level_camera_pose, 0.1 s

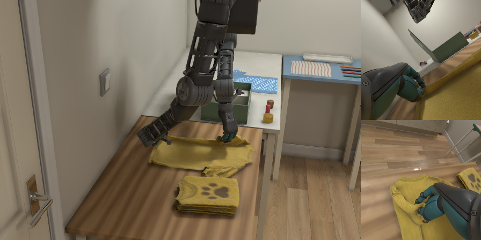R 206 904 1700, -21 90 39, 40 44 -80, 0, tips 17 51 120, 30 55 125, 4 57 126, -13 51 122. L -57 940 1765, 12 82 56, -17 57 -80, 0, tips 16 -49 120, 24 -57 125, 3 -55 124, -12 -52 122. Base. Camera 965, 1 44 90, 100 -2 0
R552726675479590539540544420000t500500500i500500500m500500500r500500500 L486735691512582556483557420000t500500500i500500500m500500500r500500500 B500500500

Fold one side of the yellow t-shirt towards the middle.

R551727672476588541542547423000t503525484i489483491m501488494 Lt504475484i495521490m501509495
